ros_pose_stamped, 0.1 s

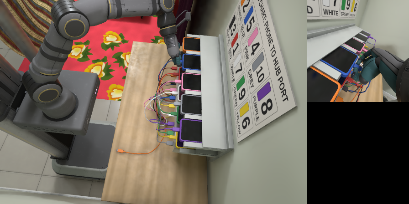R 540 173 239, 42 -4 -91, 1 -100 4, 4, tips 14 27 91, 15 50 93, 6 37 53. Base. Camera 459 -325 832, -1 46 -89, 99 10 4
pose: {position: {x: 0.5402, y: 0.1734, z: 0.2385}, orientation: {x: 0.976, y: 0.009, z: 0.216, w: 0.020}}
gripper: {position: 0.0044}
thumb: {thumb_x: 0.0143, thumb_y: 0.0267, thumb_z: 0.0905}
index: {index_x: 0.0152, index_y: 0.0499, index_z: 0.0927}
middle: {middle_x: 0.0056, middle_y: 0.0375, middle_z: 0.0528}
base: {forward: 0.0000, left: 0.0000, turn_left: 0.000}

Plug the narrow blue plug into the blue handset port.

pose: {position: {x: 0.5394, y: 0.1737, z: 0.2436}, orientation: {x: 0.976, y: 0.009, z: 0.216, w: 0.019}}
gripper: {position: 0.0071}
thumb: {thumb_x: 0.0143, thumb_y: 0.0242, thumb_z: 0.0905}
index: {index_x: 0.0152, index_y: 0.0524, index_z: 0.0922}
middle: {middle_x: 0.0056, middle_y: 0.0375, middle_z: 0.0527}
base: {forward: -0.0002, left: 0.0000, turn_left: 0.000}
